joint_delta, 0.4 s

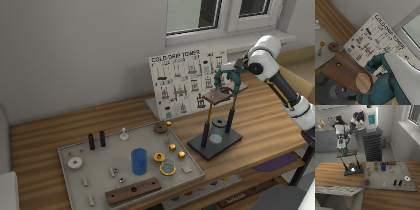R joints 23 43 119 37 -99 24, 477 -383 274, -1 -1 -100, 99 -12 -1, 54, tips 14 12 124, 24 81 125, 6 81 125, -10 43 56, -22 42 51. Torso joints 372. Base. Camera 63 412 825, 56 -58 -60, -70 -71 4

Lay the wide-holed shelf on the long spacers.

R474496498487529495486t502526495i499486498m500486497r500500500l501499501 B500500500
